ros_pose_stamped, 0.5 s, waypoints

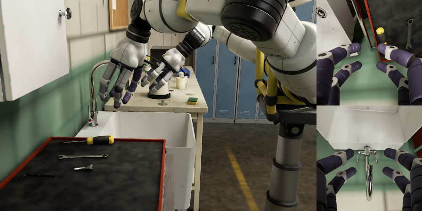R 706 -117 1090, 68 16 -71, -22 98 1, 80, tips 30 -53 234, 29 53 235, -29 53 234, -29 -53 235. L 735 352 1134, 37 -6 -93, 15 99 0, 44, tips 29 35 234, 29 -35 235, -29 -35 234, -29 35 235. Camera 370 1447 1414, 17 -95 -26, -98 -18 1
right_pose: {position: {x: 0.7060, y: -0.1171, z: 1.0895}, orientation: {x: -0.100, y: 0.920, z: 0.046, w: 0.376}}
right_gripper: {position: 0.0803}
right_thumb: {thumb_x: 0.0296, thumb_y: -0.0529, thumb_z: 0.2343}
right_index: {index_x: 0.0295, index_y: 0.0531, index_z: 0.2348}
right_middle: {middle_x: -0.0295, middle_y: 0.0529, middle_z: 0.2343}
right_ring: {ring_x: -0.0295, ring_y: -0.0525, ring_z: 0.2346}
left_pose: {position: {x: 0.7350, y: 0.3518, z: 1.1342}, orientation: {x: 0.071, y: 0.979, z: -0.015, w: 0.191}}
left_gripper: {position: 0.0436}
left_thumb: {thumb_x: 0.0293, thumb_y: 0.0346, thumb_z: 0.2345}
left_index: {index_x: 0.0295, index_y: -0.0345, index_z: 0.2349}
left_middle: {middle_x: -0.0295, middle_y: -0.0350, middle_z: 0.2344}
left_ring: {ring_x: -0.0295, ring_y: 0.0347, ring_z: 0.2348}

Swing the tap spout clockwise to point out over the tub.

right_pose: {position: {x: 0.6838, y: -0.1208, z: 1.0852}, orientation: {x: -0.102, y: 0.940, z: 0.039, w: 0.323}}
right_gripper: {position: 0.0804}
right_thumb: {thumb_x: 0.0296, thumb_y: -0.0530, thumb_z: 0.2343}
right_index: {index_x: 0.0295, index_y: 0.0532, index_z: 0.2348}
right_middle: {middle_x: -0.0295, middle_y: 0.0531, middle_z: 0.2342}
right_ring: {ring_x: -0.0295, ring_y: -0.0527, ring_z: 0.2345}
left_pose: {position: {x: 0.7348, y: 0.3518, z: 1.1346}, orientation: {x: 0.072, y: 0.979, z: -0.014, w: 0.191}}
left_gripper: {position: 0.0429}
left_thumb: {thumb_x: 0.0293, thumb_y: 0.0353, thumb_z: 0.2345}
left_index: {index_x: 0.0295, index_y: -0.0341, index_z: 0.2341}
left_middle: {middle_x: -0.0295, middle_y: -0.0351, middle_z: 0.2343}
left_ring: {ring_x: -0.0295, ring_y: 0.0346, ring_z: 0.2347}
